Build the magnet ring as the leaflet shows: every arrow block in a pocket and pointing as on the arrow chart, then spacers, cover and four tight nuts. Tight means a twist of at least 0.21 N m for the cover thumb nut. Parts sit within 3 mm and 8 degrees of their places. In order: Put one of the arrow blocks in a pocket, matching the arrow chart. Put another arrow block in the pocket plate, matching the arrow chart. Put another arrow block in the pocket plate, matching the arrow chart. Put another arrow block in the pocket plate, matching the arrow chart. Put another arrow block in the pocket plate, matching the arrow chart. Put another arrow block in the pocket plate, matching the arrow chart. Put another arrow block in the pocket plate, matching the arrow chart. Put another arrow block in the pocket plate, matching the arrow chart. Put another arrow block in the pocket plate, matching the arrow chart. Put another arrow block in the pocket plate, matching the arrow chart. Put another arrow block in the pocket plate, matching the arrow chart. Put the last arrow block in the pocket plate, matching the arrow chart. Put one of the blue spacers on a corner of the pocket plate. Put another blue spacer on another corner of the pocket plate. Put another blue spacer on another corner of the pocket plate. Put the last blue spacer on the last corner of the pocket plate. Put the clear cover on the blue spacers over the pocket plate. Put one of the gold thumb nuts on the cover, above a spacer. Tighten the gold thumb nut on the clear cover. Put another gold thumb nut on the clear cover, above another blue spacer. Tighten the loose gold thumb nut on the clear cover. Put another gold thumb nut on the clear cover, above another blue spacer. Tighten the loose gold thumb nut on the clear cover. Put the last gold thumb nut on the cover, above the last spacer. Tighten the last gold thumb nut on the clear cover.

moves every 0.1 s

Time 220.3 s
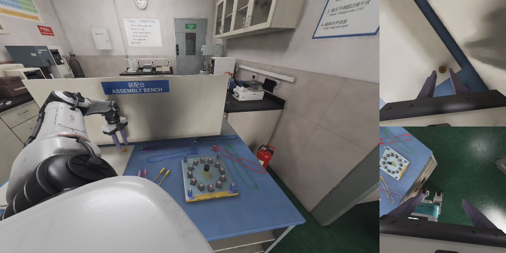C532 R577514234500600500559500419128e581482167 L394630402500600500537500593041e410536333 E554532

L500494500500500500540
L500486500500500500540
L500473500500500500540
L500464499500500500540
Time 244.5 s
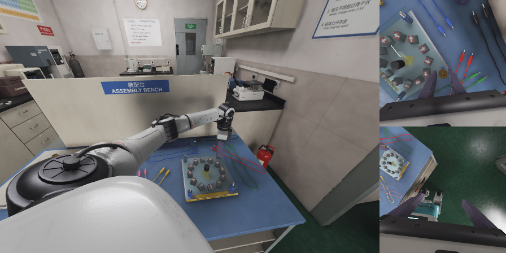C532 R577514234500600500559500419128e581482167 L541629384500600500521500598037e477562346 E554532

L500500500500480500500
L500500500
hold
hold
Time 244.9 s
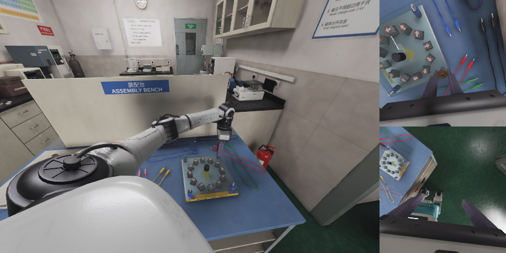C532 R577514234500600500559500419128e581482167 L541629385500600501511499599027e477562345 E554532

L500500499
L500500499500512500500
L500500499500534500500
L500500499500550500500
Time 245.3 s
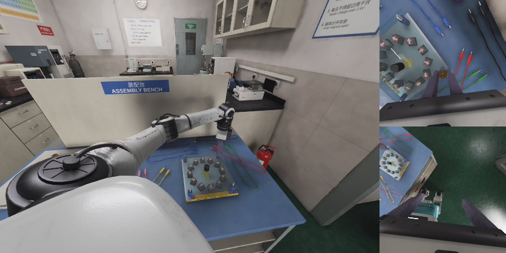C532 R577514234500600500559500419128e581482167 L541629385500600501543499590027e476562345 E554532

L500500499500555500500
L500500499500555500500
L500500499500555500500
L500500499500555501500
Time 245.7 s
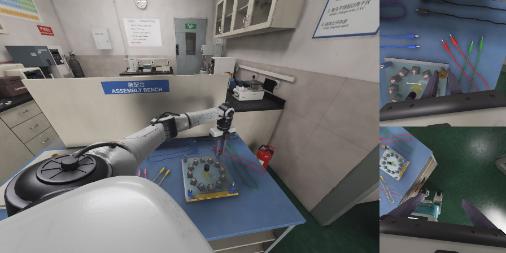C532 R577514234500600500559500419128e581482167 L541629385500600500596500529027e476560346 E554532

L500500499500555501500
L500500499500555500500
L500500499500555500500
L500500499500555500500
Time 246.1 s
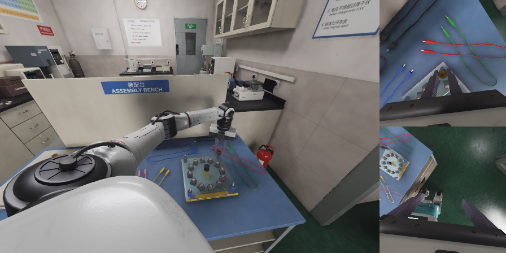C532 R577514234500600500559500419128e581482167 L541629385500600500586500449027e476559346 E554532

L500500499500555500500
L500500499500555501500
L500500499500555501500
L500500499500555500500
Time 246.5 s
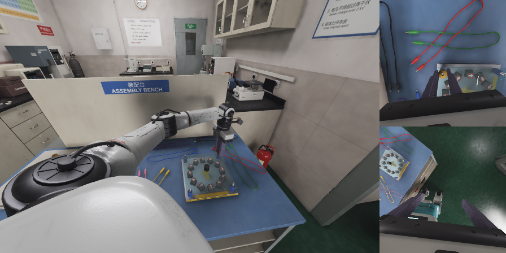C532 R577514234500600500559500419128e581482167 L541629385500600500520500402027e476558347 E554532

L500500499500555500500
L500500499501555500500
L500500499501555500500
L500500499500555501500
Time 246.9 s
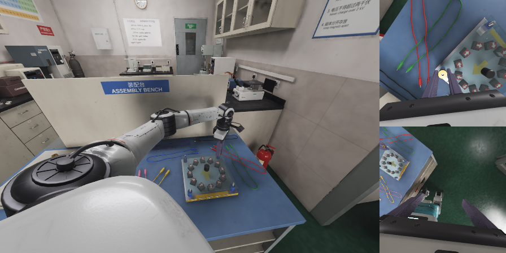C532 R577514234500600500559500419128e581481167 L541629384501600500441501420027e475557347 E554532

L500500499500554501500
L500500499500554500500
L500500499500555500500
L500500499500555500500
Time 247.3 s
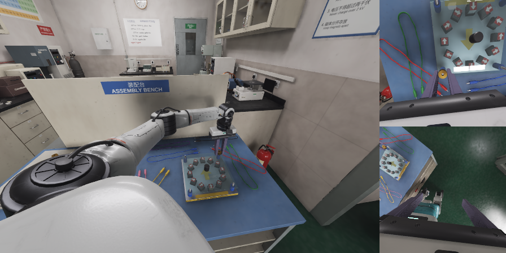C532 R577514234500600500559500419128e581482167 L541629385500600500402500480027e476556347 E554532

L500500499500554500500
L500500499500554500500
L500500499500554500500
L500500499501542500500
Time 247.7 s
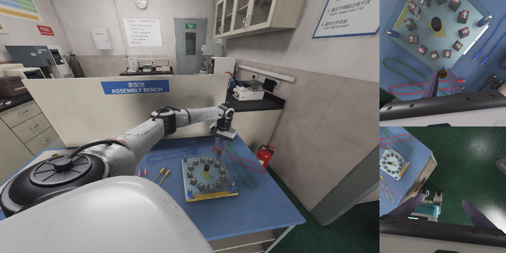C532 R577514234500600500559500419128e581482167 L541629384501600500424500565027e476555347 E554532

L500500499501520500500
L500500499500505501500
hold
hold
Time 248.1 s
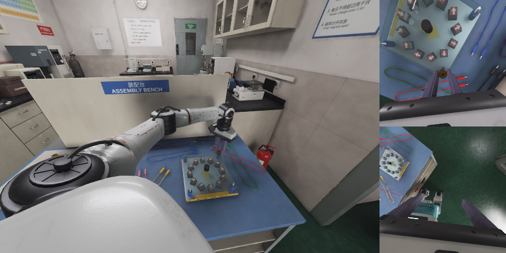C532 R577514234500600500559500419128e581482167 L541629384500600500431500572027e476555347 E554532

L500500499500500500514
L500500499500500500510
hold
hold
L500500500500499500500
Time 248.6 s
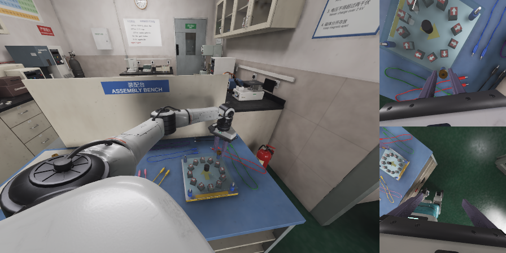C532 R577514234500600500559500419128e581482167 L541629384500600500431500572037e476555347 E554532

hold
L500500500500487500500
L500500500500465500500
L500500500500451500500
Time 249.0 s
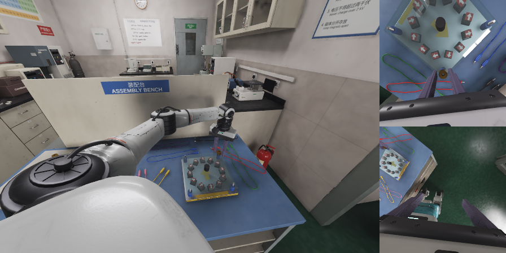C532 R577514234500600500559500419128e581482167 L541629384500600500410500544037e476555347 E554532

L500500501500446500500
L500500501500446500500
L500500500500446499500
L500500499500446499500
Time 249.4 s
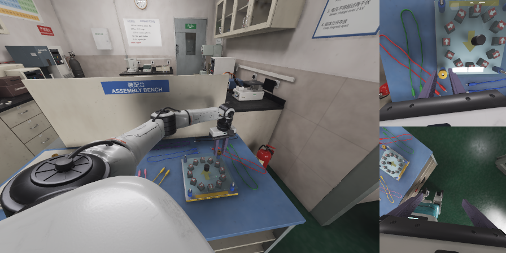C532 R577514234500600500559500419128e581482167 L541629384500600501407501464037e476556347 E554532

L499500500500445500500
L500500500500445500500
L500500500500446499500
L500500500500446499500
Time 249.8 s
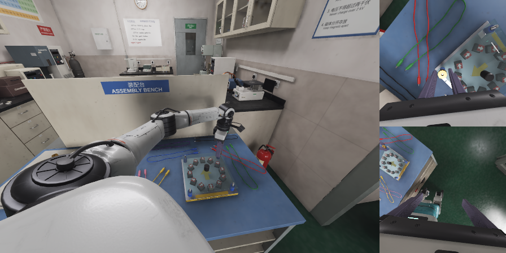C532 R577514234500600500559500419128e581482167 L541629384500600501464501407037e476557347 E554532

L500500500500446500500
L501500500499446500500
L500499500500446499500
L499500500500446500500
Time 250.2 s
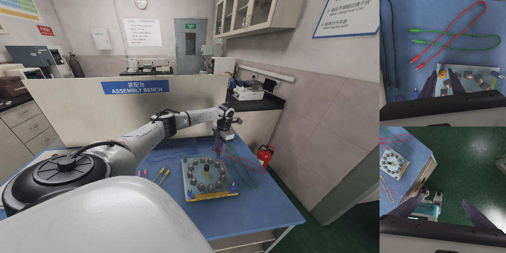C532 R577514234500600500559500419128e581482167 L541629384500600500545500411037e476558347 E554532

L500500500500446500500
L501500500500446500500
L500500500500446500500
L500500500500445500500
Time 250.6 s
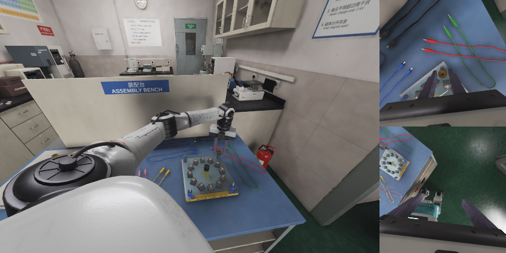C532 R577514234500600500559500419128e581482167 L541629384500600500596500473037e476559346 E554532

L500500500500445500500
L500500500500446500500
L500500500500446500500
L500500500500446500500
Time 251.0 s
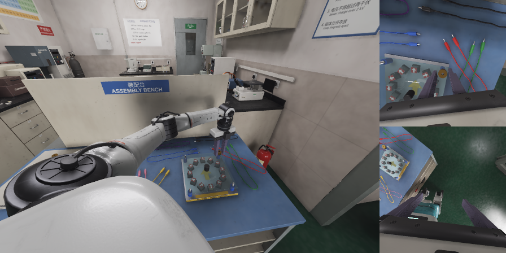C532 R577514234500600500559500419128e581482167 L541629384500600500585500553037e476560346 E554532

L499500500500446500500
L500500500500446500500
L500500500500446500500
L500499500500458500463
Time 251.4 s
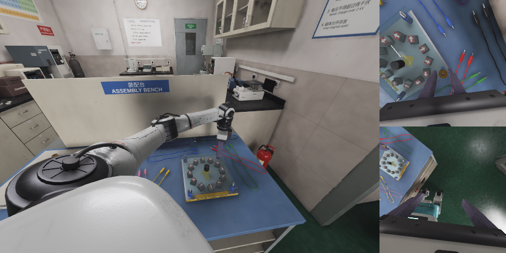C532 R577514234500600500559500419128e581482167 L541629384500600500521500598037e476561346 E554532

L500500500500480500500
hold
hold
hold
hold
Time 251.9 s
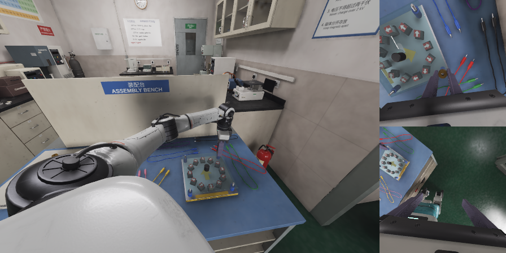C532 R577514234500600500559500419128e581482167 L541629385500600501511499599027e476561346 E554532

L500500499500512500500
L500500499500534500500
L500500499500550500500
L500500499500555500500
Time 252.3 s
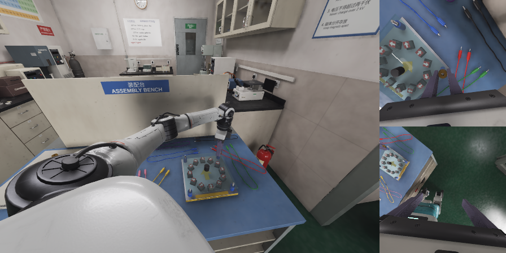C532 R577514234500600500559500419128e581482167 L541629385500600501543499590027e476561346 E554532

L500500499500555500500
L500500499500555500500
L500500499500555501500
L500500499500555501500
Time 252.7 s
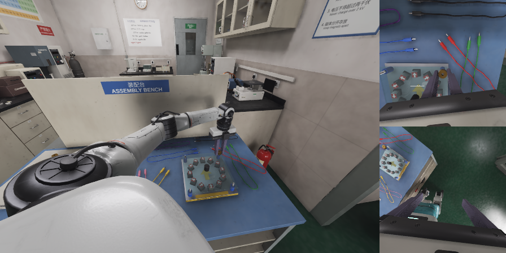C532 R577514234500600500559500419128e581482167 L541629385500600500598500519027e476559346 E554532

L500500499500555500500
L500500499500555500500
L500500499500555500500
L500500499500555500500
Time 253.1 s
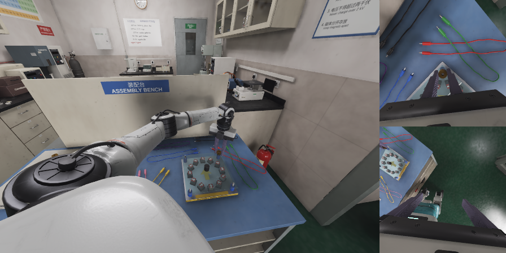C532 R577514234500600500559500419128e581482167 L541629385500600500580500440027e476558347 E554532

L500500499500555500500
L500500499500555500500
L500500499501555500500
L500500499501555500500
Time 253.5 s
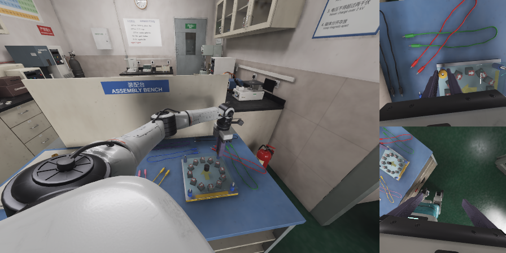C532 R577514234500600500559500419128e581482167 L541629385501600500510500400027e476557347 E554532

L500500499500555501500
L500500499500555501500
L500500499500555500500
L500500499500555500500
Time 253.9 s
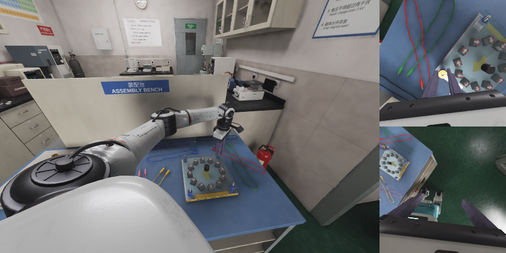C532 R577514234500600500559500419128e581482167 L541629385500600500433500426027e476556347 E554532

L500500499500555500500
L500500499500555500500
L500500499500555500500
L500500499501554500500
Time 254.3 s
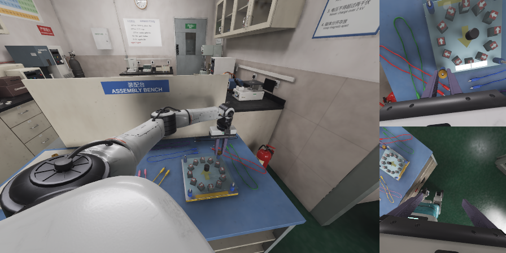C532 R577514234500600500559500419128e581482167 L541629384500600500400500500027e476556347 E554532

L500500499501554500500
L500500499500555501500
L500500499500542501500
L500500499500520500500
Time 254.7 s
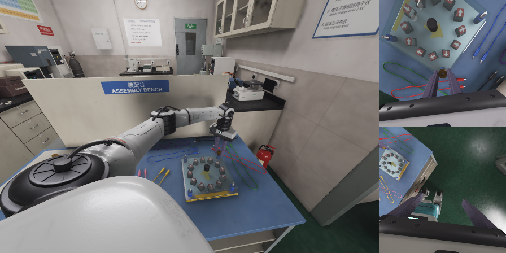C532 R577514234500600500559500419128e581482167 L541629384500600500427500568027e476555347 E554532

hold
hold
L500500499500500500515
L500500499500500500510
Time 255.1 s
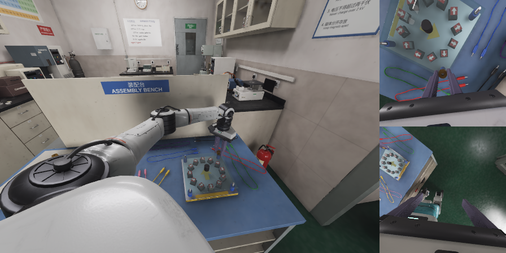C532 R577514234500600500559500419128e581482167 L541629384501600500431500572027e475555347 E554532

hold
hold
L500500501500496500500
L500500501500477500500
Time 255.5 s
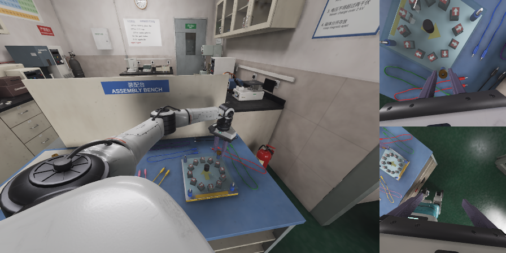C532 R577514234500600500559500419128e581482167 L541629384500600500426500567037e475555347 E554532

L500500500500456500500
L500500500500447500500
L500500500500446500500
L500500500500446500500
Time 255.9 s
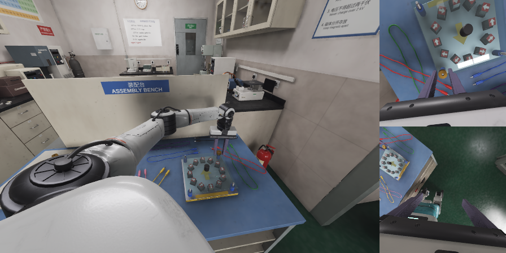C532 R577514234500600500559500419128e581482167 L541629384500600501400500494037e476556347 E554532

L500500500500446500500
L500500500500446499500
L500500500500446499500
L500500500500445499500
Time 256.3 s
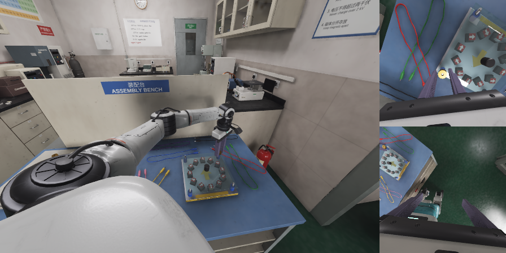C532 R577514234500600500559500419128e581482167 L541629384500600501429501429037e476556347 E554532

L500500500500445500500
L500500500499446500500
L500500500500446499500
L500500500500446500500
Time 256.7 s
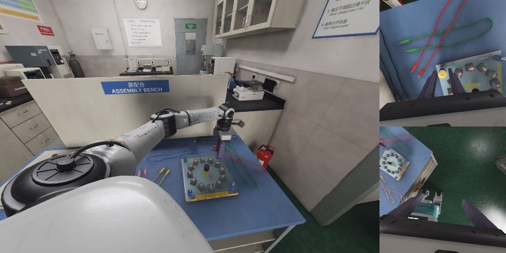C532 R577514234500600500559500419128e581482167 L541629384500600501515500401037e476557347 E554532

L500500500500446500500
L501500500500446500500
L500500500500446500500
L500499500500446500500
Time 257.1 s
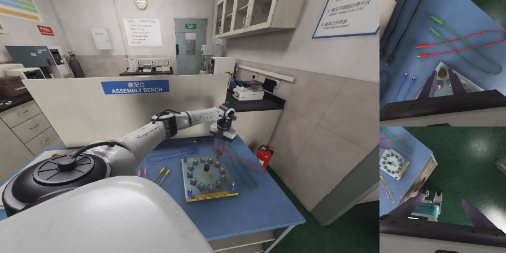C532 R577514234500600500559500419128e581482167 L541629384500600500583500444037e476558347 E554532

L500499500500446500500
L500500500500445500500
L500501500500445500500e499508497
L500500500500446500500
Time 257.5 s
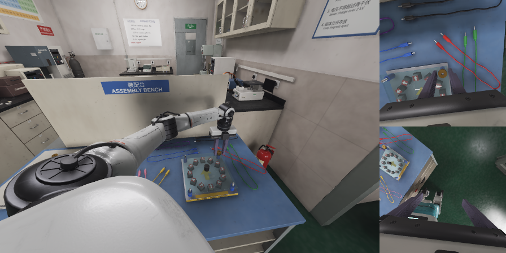C532 R577514234500600500559500419128e581482167 L541629384500600500597500524037e476560346 E554532

L499500500500446500500
L500500500500446500500
L500500500500446500500
L500500500500446500500
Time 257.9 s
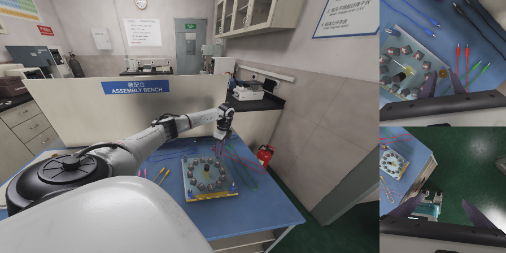C532 R577514234500600500559500419128e581482167 L541629384500600500548500588037e476562346 E554532

L500500500500450500463
L500500500500469500500
L500500500500489500500
hold
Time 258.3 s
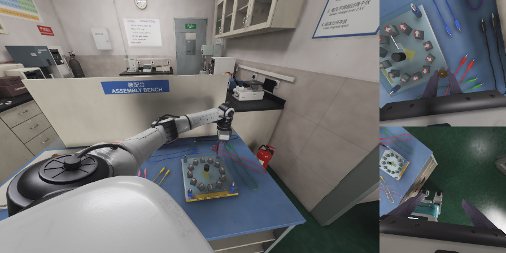C532 R577514234500600500559500419128e581482167 L541629385500600501511499599027e476563345 E554532

L500500499
hold
L500500499500504500500
L500500499500525500500
L500500499500547500500
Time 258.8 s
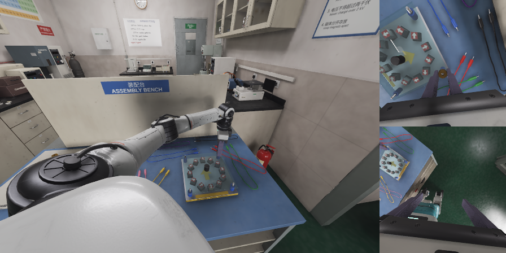C532 R577514234500600500559500419128e581481167 L541629385500600501527499596027e476562345 E554532

L500500499500556501500
L500500499500558501500
L500500499500559500500
L500500499500559500500
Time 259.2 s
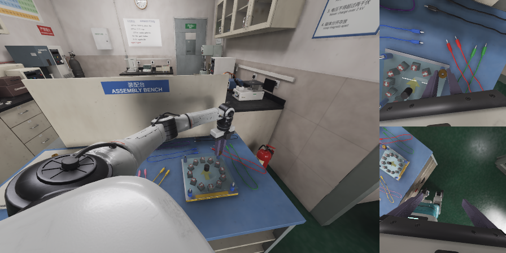C532 R577514234500600500559500419128e581482167 L541629385500600500591500542026e476561346 E554532

L500500499500558500500
L500500499500558500500
L500500499500559501500
L500500499500559501500
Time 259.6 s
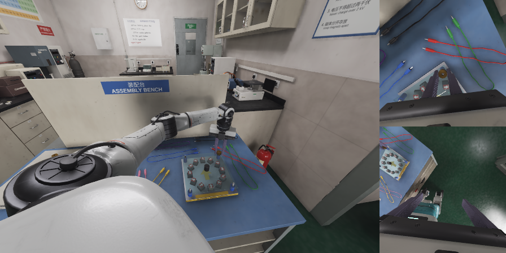C532 R577514234500600500559500419128e581481167 L541629385500600500590500457027e476559346 E554532

L500500499500558500500
L500500499500558500500
L500500499500559500500
L500500499500559500500
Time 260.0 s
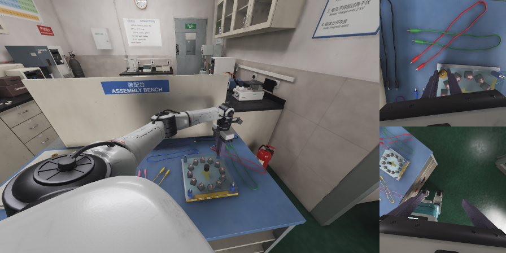C532 R577514234500600500559500419128e581481167 L541629385500600500524500403026e476558347 E554532

L500500499501558500500
L500500499501558500500
L500500499500559501500
L500500499500559501500
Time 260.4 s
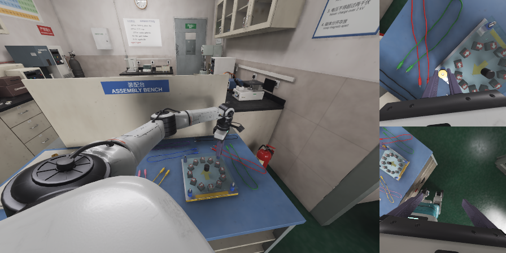C532 R577514234500600500559500419128e581481167 L541629384500600500441500420027e476557347 E554532

L500500499500559500500
L499500499500559500500
L499500500500559500500
L499500501500559500500
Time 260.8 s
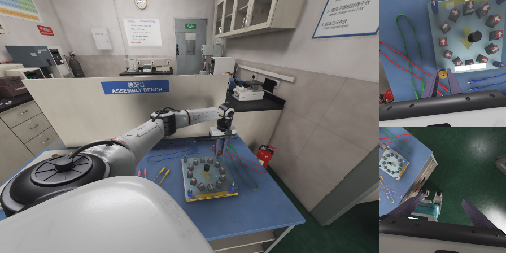C532 R577514234500600500559500419128e581482167 L541629384500600500400500495028e476556347 E554532

L500500500501559500500
L500500500501555500500
L500500500500540500500
L500500500500523500500
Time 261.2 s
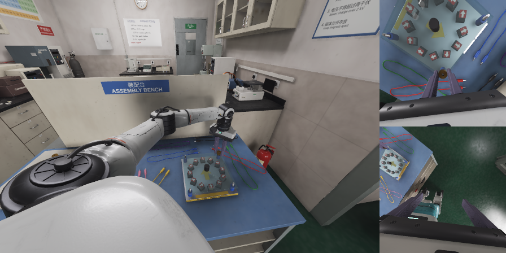C532 R577514234500600500559500419128e581482167 L541629384501600500421500562028e475555347 E554532

L501500500500510500500
hold
hold
L501500500500501500514
L501500500500500500511
